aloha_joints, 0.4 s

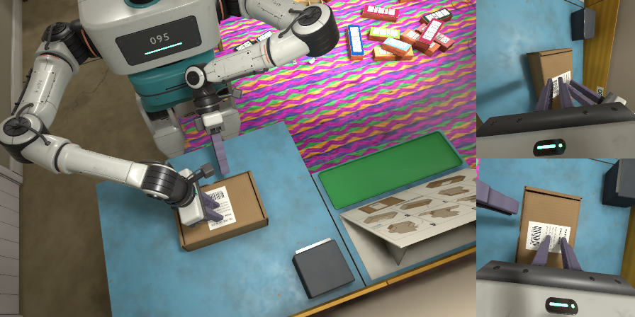R joints 97 19 -104 79 -75 64 -33, 535 -5 103, 6 30 -95, 100 -1 6, 28. L joints 107 19 -114 135 -134 85 35, 433 53 137, 70 -5 -71, 71 4 70, 14. Torso joints 340. Base. Camera 811 48 917, -45 6 -89, 30 95 -9
[1.860, 0.340, -1.990, 2.363, -2.338, 1.491, 0.614, 0.11, 1.697, 0.334, -1.809, 1.387, -1.306, 1.112, -0.583, 0.22, 0.340, 0.000, 0.000, 0.000]

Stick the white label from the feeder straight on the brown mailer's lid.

[1.994, 0.854, -1.949, 2.277, -1.897, 1.174, -0.044, 0.11, 1.732, 0.393, -1.824, 1.569, -1.349, 1.080, -0.457, 0.22, 0.341, 0.000, 0.000, 0.000]
